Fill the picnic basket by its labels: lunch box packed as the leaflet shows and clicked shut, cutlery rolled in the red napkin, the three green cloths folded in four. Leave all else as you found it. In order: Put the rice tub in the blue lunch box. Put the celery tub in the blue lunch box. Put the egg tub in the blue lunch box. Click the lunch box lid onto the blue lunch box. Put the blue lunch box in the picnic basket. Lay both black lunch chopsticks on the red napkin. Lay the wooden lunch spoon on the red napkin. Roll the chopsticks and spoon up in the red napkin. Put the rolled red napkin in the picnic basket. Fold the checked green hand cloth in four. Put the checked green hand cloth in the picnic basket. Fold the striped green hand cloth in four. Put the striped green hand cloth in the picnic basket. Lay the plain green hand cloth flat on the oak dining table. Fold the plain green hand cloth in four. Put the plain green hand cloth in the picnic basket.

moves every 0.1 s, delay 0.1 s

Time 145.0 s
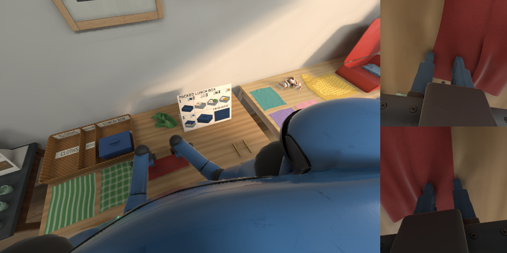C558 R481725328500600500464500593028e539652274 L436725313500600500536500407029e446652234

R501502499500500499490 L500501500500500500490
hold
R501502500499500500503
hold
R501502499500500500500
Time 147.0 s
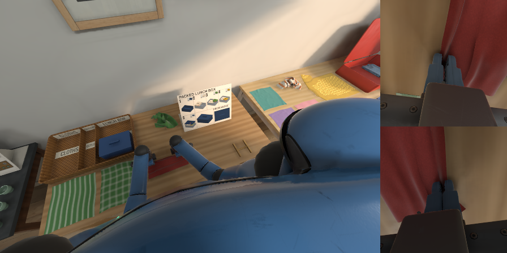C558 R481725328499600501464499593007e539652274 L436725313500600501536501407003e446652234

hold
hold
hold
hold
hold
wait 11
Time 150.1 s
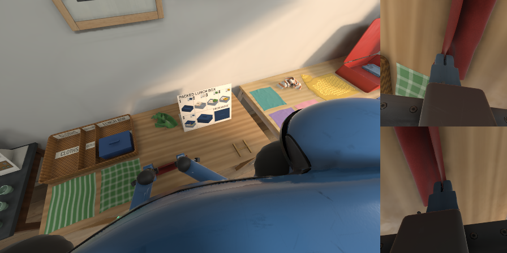C558 R487714314485591538467460585002e565651256 L442714298485591538533540415002e446648198

R504504491508500503500 L503504490508500503500
R504504491507500503500 L503504491508500503500
R503503491506500502500 L503504491506500502500
R502502495504500501500 L502502495504500501500
hold
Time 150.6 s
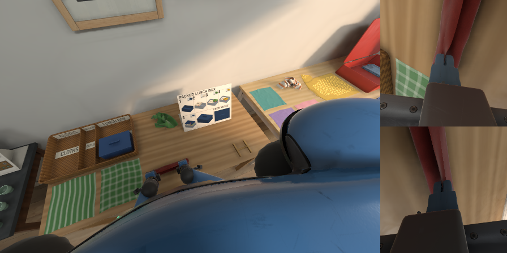C558 R489716309481585549469447579002e573649257 L444716293481585549531553421002e440644189

hold
R500500500
hold
hold
hold
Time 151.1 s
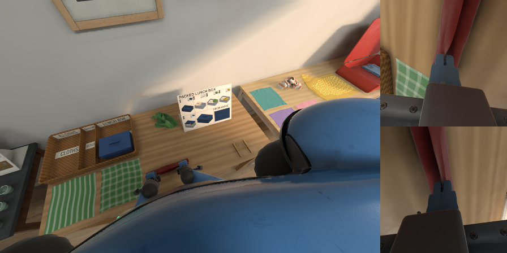C558 R489716309481585549469447579002e574648257 L444716293481585550531553421002e440644188

R502501497499500500500 L501501496499500500500
R503503493498500500500 L502503492498500500500
R504504491498500499500 L502504491498500499500
R505504492498500499500 L502504491498500499500
R504505493497500499500 L502505491497500499500
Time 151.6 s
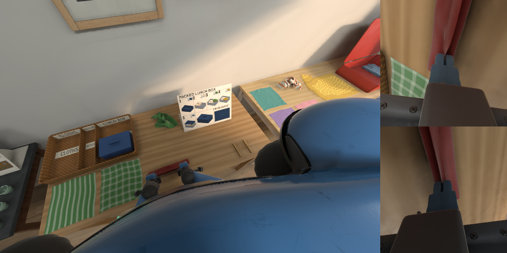C558 R490717306482586547469449580002e575648257 L445717290482586548532551420002e439643187

R503506493497500499500 L503506492496500499500
R503506493497500498500 L503506492496500499500
R504506493497500498500 L502506493497500499500
R502503496
L500501498
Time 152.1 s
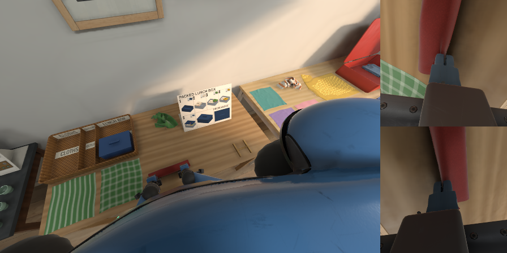C558 R492720302484589542468455583002e576648257 L446720286484589543532546417002e438643187

hold
hold
hold
hold
hold
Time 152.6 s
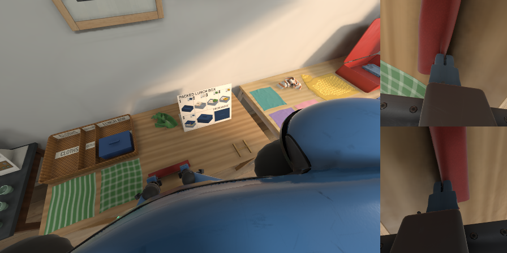C558 R492720302484589542468455583002e576648257 L446720286484589543532546417002e438643187

hold
hold
hold
hold
hold
hold
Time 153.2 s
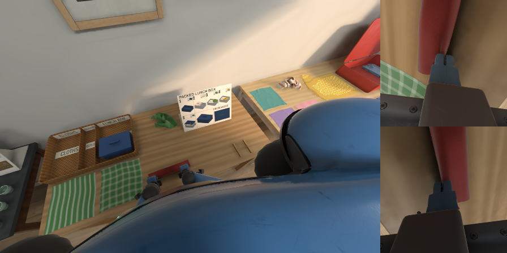C558 R492720302484589542468455583002e576648257 L446720286484589543532546417002e438643187

hold
R501503499495500498500 L500503499495500499500
R501506497491500497510 L501506498491500497510
R501504497493500497506 L501504497492500497506
R502501498496500498511 L501501497495500498511
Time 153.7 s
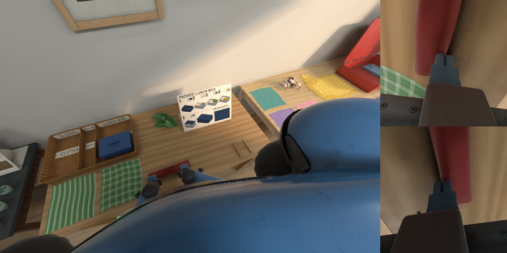C558 R492722302485592536467461586002e574648257 L446722285486592537533539414002e440644189

R502500498496500498500 L501500497496500499500
R501500497496500498513 L501499498497500499513
R500499497497500499500 L501499498497500499500
R501500497496500499514 L501500497496500498500
R502501495493500497500 L502501495493500497500
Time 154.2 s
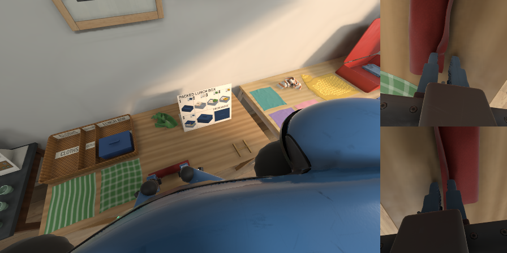C558 R493722300489595528465470589020e572649256 L447722283489595529534531411019e442645190

R503501493491500496500 L503502493491500497500
R503502491490500496500 L503502491490500496500
R503502491490500496500 L503502491489500496503
R503501491491500497500 L504501491490500496500
R504500491492500497500 L504500491492500497500
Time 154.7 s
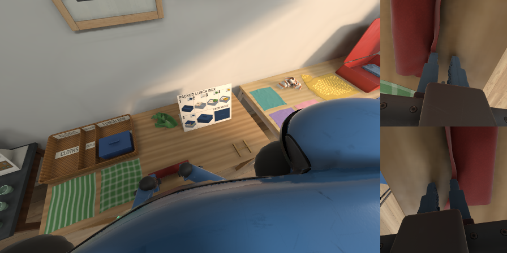C558 R494723296495599513464486592020e568650256 L448723279495599513536514408019e445646194

R504500491492500497500 L503499491493500497500
R503498492493500497505 L503498492493500497503
R502490495496500498500 L502491495
R501482498499500499509 L501483498499500500503
R501479499 L500479499
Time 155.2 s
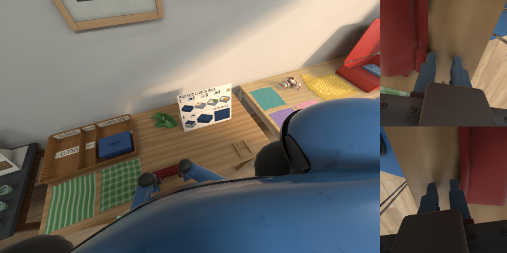C558 R496721292500600500463500593020e566650256 L450721275500600501536501407025e446647196

R500480499 L500479499
R500488500 L500487499
hold
hold
hold
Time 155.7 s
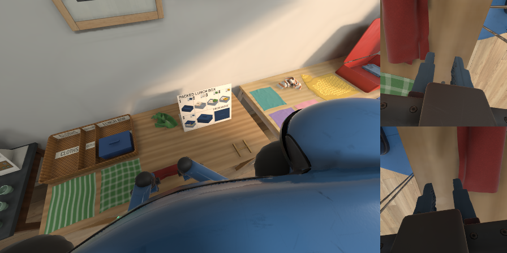C558 R496714292500600500464500593029e567650256 L450713275500600501536501407028e446647195

hold
hold
R508493505 L503498505500500500506
R516487511 L505497510500500500513
R519485514 L505496512
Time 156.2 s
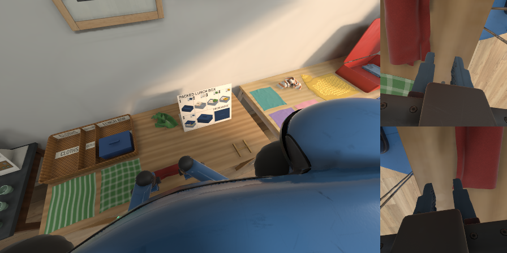C558 R498711293500600500463500593029e568650255 L451713276500600501536501407028e446647196

R519485514 L506496512499500500519
R518485514 L507497513
R519486515 L508498514500500500507
R519488517501500500500 L510498518500499500500
R519488520503500499500 L513500522500499500505
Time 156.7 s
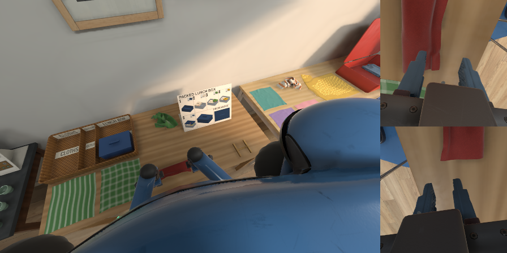C558 R509703302500600500463500593029e568649248 L455711284500600500536500407050e445649203

R521488522505500499500 L515501526500499500500
R523488524505500499503 L516502528500499500503
R525487526505501499500 L516502526
R525486527505501499500 L514503521500499499500
R524486527506500498500 L509506515
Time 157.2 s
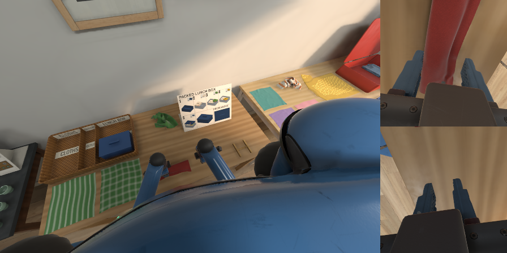C558 R523696316501600509464492593032e561649242 L464713299500600500538500408058e446652221

R523487526506500498500 L505508509500500500500
R522488524505500499500 L503509504
R519489520504500499500 L502509501
R511493512 L501506500
R504498504
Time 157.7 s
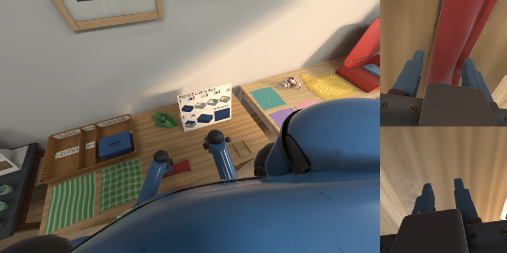C558 R533690327502599516464485592032e556650243 L466717301500600499538500408058e447653224

hold
hold
L500504499
L500508499
L500510499
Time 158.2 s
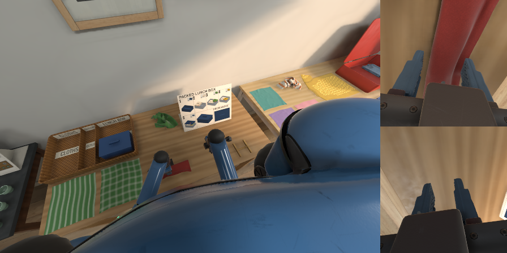C558 R533690328502599517464485592032e555650243 L466719301500600499538500408058e447653224

L501511499
L501510498
L500508499
L500505499
hold
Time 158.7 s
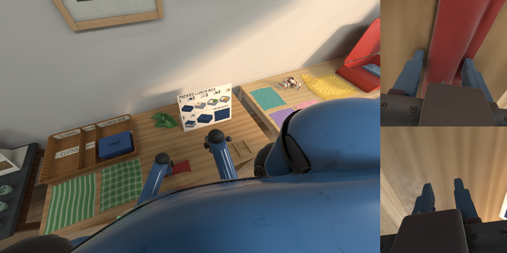C558 R533690328503599517464485592032e555650243 L466724301500600499538500408058e447653224

hold
L500500500500500500495
hold
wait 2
L500499500500500500496
hold
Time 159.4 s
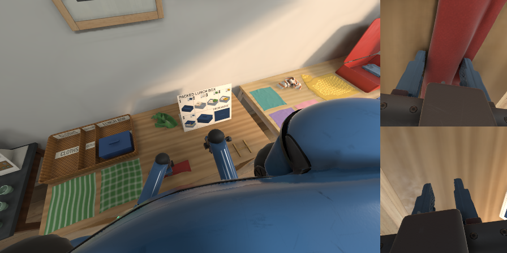C558 R533690328503599517464485592032e555650243 L466724301500600500538500408050e447653224

hold
L500500500500500500495
hold
L500500500500500500495
hold
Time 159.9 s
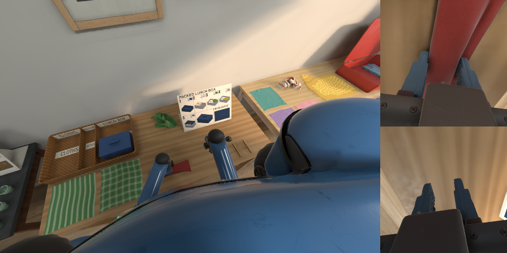C558 R533690328503599517464485592032e555650243 L466724301500600500538500408044e447653224

L500500500500500500497
hold
L500500500500500500495
hold
L500500499500500500495
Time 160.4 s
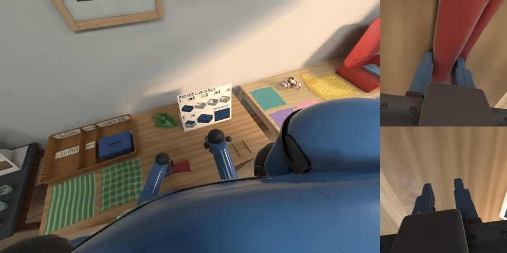C558 R533690328503599517464485592032e555650243 L466724301500600500538500408032e447653224

hold
L500499500
L500499500500500500495
hold
L500500500500500500495
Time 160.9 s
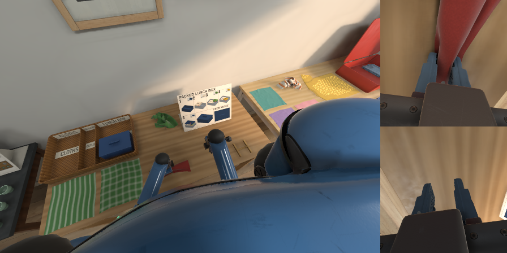C558 R533690328503599517464485592032e555650243 L466724300500600500538500408022e447653224

hold
L500500500500500500495
hold
L500500500500500500496
hold
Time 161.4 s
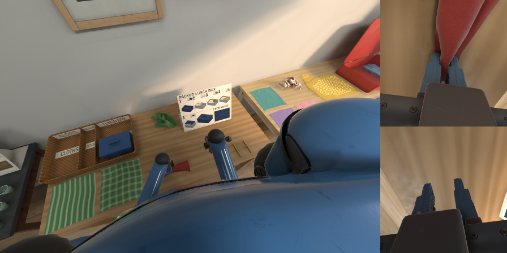C558 R533690328503599517464485592032e555650243 L466724301500600500538500408014e447653224

L500500500500500500496
hold
hold
hold
hold
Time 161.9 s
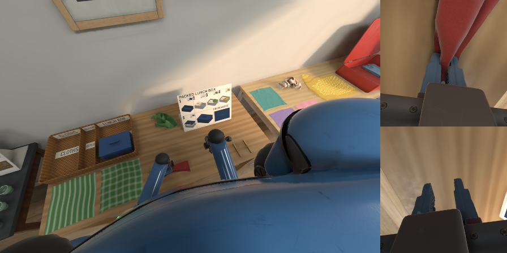C558 R533690328503599517464485592032e555650243 L466724301500600500538500408013e447653224

hold
hold
hold
hold
hold
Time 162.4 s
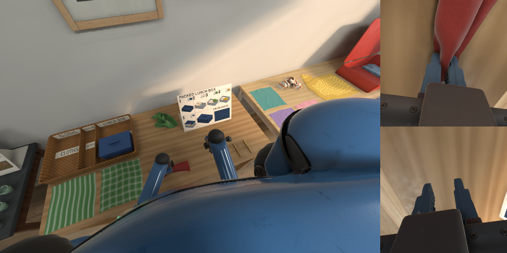C558 R533690328503599517464485592032e555650243 L466724301500600500538500408013e447653224

hold
hold
hold
hold
hold
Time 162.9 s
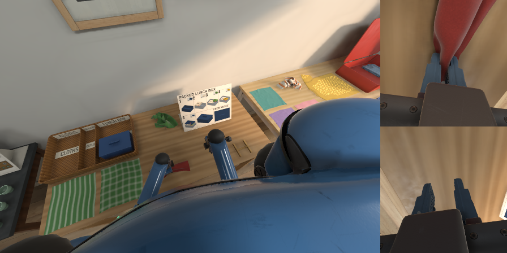C558 R533690328503599517464485592032e555650243 L466724301500600500538500408013e447653224

hold
hold
hold
hold
hold
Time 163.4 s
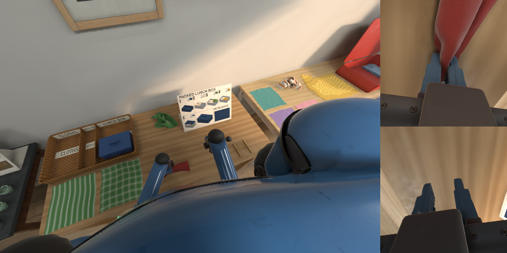C558 R533690328503599517464485592032e555650243 L466724301500600500538500408013e447653224

hold
hold
hold
hold
hold
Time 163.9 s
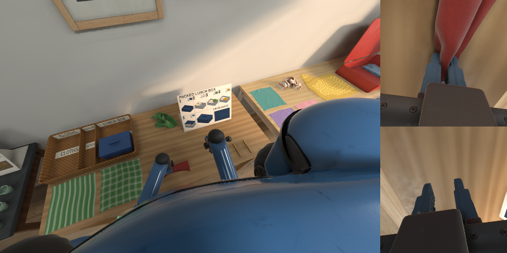C558 R533690328503599517464485592032e555650243 L466724301500600500538500408013e447653224

hold
hold
hold
hold
hold
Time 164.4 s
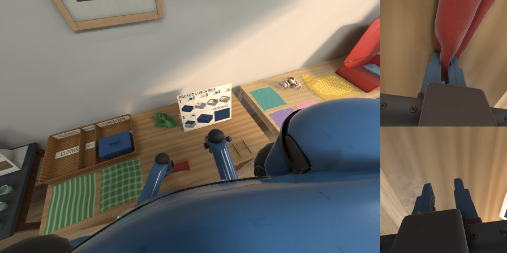C558 R533690328503599517464485592032e555650243 L466724301500600500538500408013e447653224

hold
hold
hold
hold
hold
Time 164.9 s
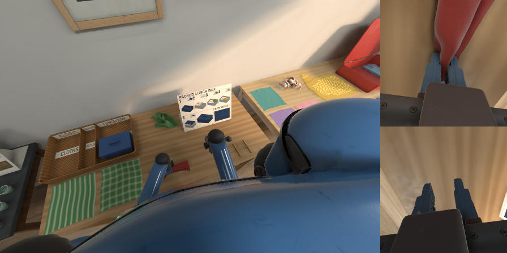C558 R533690328503599517464485592032e555650243 L466724301500600500538500408013e447653224

hold
hold
hold
hold
hold
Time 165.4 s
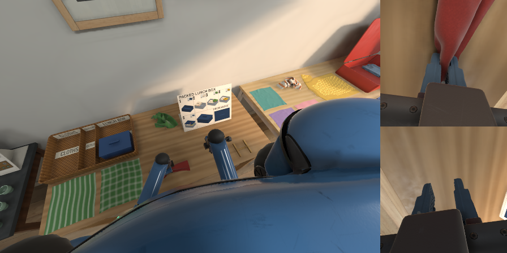C558 R533690328503599517464485592032e555650243 L466724301500600500538500408013e447653224

hold
hold
hold
hold
hold
hold
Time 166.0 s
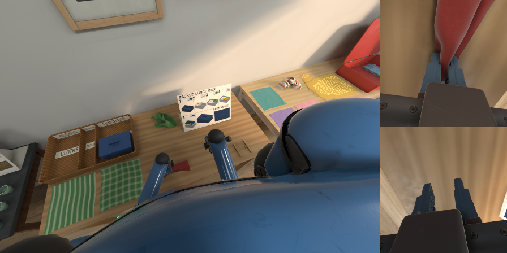C558 R533690328503599517464485592032e555650243 L466724301500600500538500408013e447653224

L499496501500500500492
L499492502
L499489503
L498487503
L498486503
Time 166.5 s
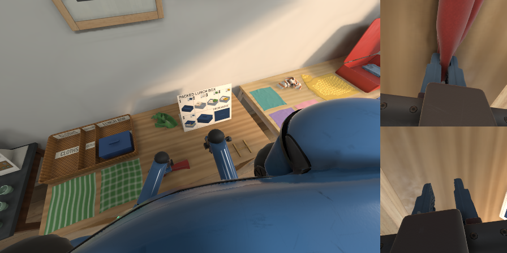C558 R533690328503599517464485592032e555650243 L465720301500600500538500408013e447652224

L498486504
L498486504
L499487503
L499489502
L499491502
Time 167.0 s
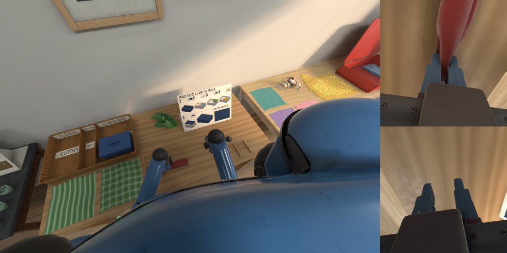C558 R533690328503599517464485592032e555650243 L464713303500600500538500408013e447653225

L499495501
hold
hold
hold
hold
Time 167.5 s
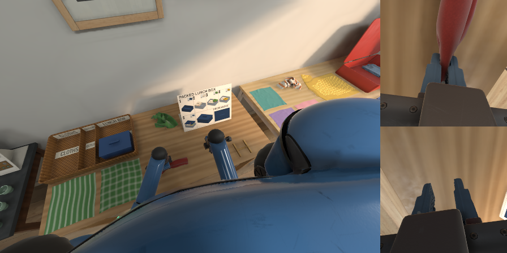C558 R533690328503599517464485592032e555650243 L464711304500600500538500408013e447653226

hold
hold
hold
hold
hold
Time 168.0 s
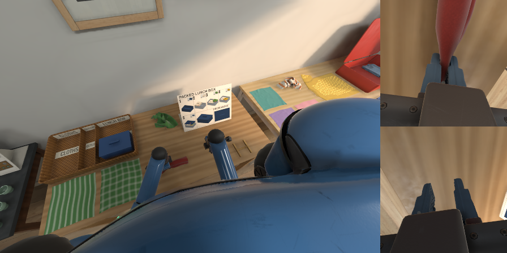C558 R533690328503599517464485592032e555650243 L464711304500600500538500408013e447653226

hold
hold
hold
hold
hold
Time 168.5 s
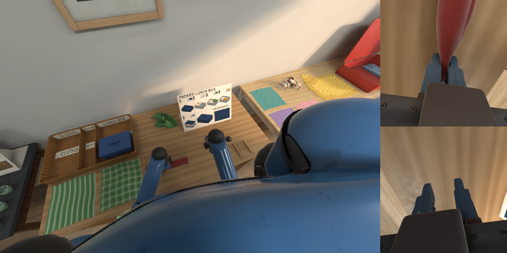C558 R533690328503599517464485592032e555650243 L464711304500600500538500408013e447653226

hold
hold
hold
hold
hold
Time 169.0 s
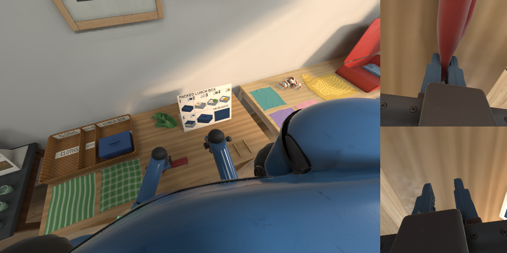C558 R533690328503599517464485592032e555650243 L464711304500600500538500408013e447653226

hold
hold
hold
hold
hold
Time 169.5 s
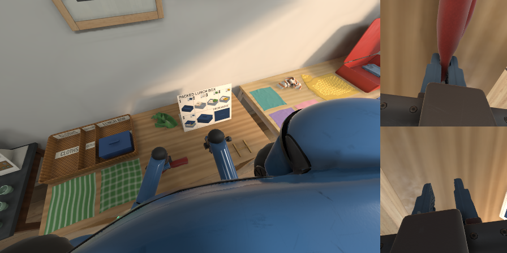C558 R533690328503599517464485592032e555650243 L464711304500600500538500408013e447653226

hold
hold
hold
hold
hold
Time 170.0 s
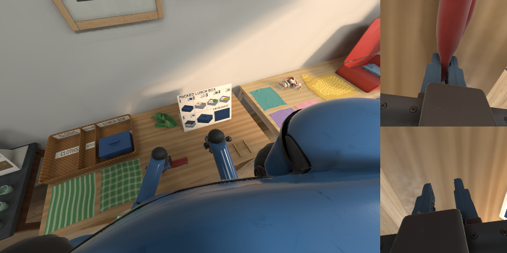C558 R533690328503599517464485592032e555650243 L464711304500600500538500408013e447653226

hold
hold
hold
hold
hold
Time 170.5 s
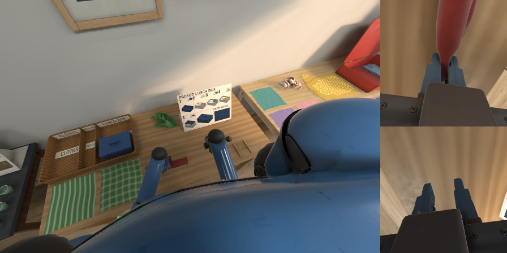C558 R533690328503599517464485592032e555650243 L464711304500600500538500408013e447653226

hold
hold
hold
hold
hold
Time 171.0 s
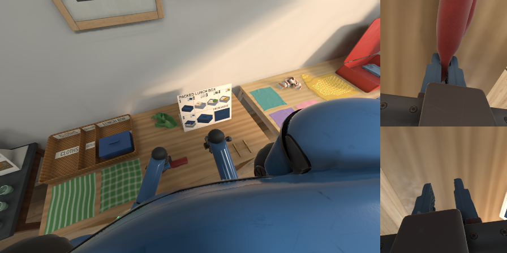C558 R533690328503599517464485592032e555650243 L464711304500600499538500408013e447653226

hold
hold
hold
hold
hold
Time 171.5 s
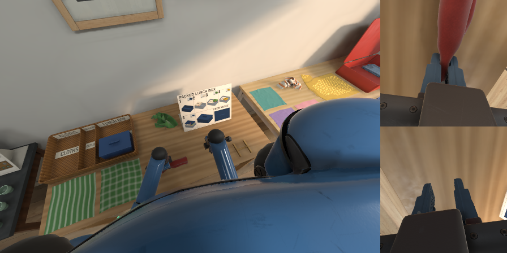C558 R533690328503599517464485592032e555650243 L464711304500600500538500408013e447653226

hold
hold
hold
hold
hold
hold
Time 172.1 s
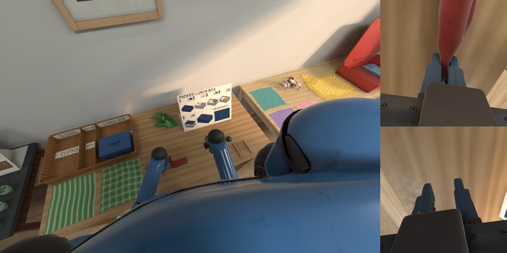C558 R533690328503599517464485592032e555650243 L464711304500600499538500408013e447653226

hold
hold
hold
hold
hold
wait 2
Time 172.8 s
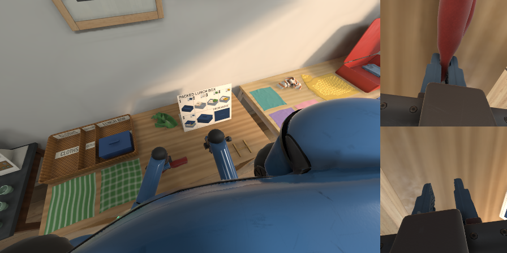C558 R533690328503599517464485592032e555650243 L464711304500600500538500408013e447653226

hold
hold
hold
hold
hold
